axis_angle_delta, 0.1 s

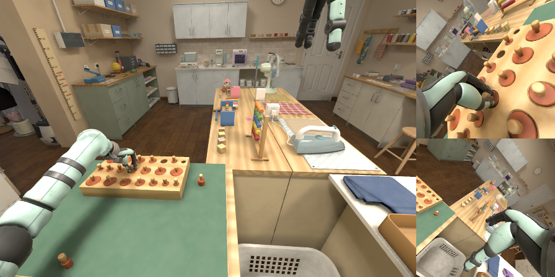R 464 -98 508, 0 0 -100, 100 0 0, 81, tips 13 -10 103, 18 89 104, 3 90 105. L 666 395 73, 0 0 -100, -99 16 0, 3, tips 13 -32 105, 20 -48 106, 6 -48 105. Base. Head 7 20. Camera 179 13 512, 86 12 -50, 13 -99 -2

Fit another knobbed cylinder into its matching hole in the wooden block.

left position: 0.0 0.0 0.0; rotation: 0.02 0.12 -0.99 0.2; gripper: 0.6; thumb: 0.0 0.2 0.0; index: 0.0 -0.2 0.0; middle: 0.0 -0.2 0.0
base: 0.0 0.0 0.0
head: -0.1 0.0
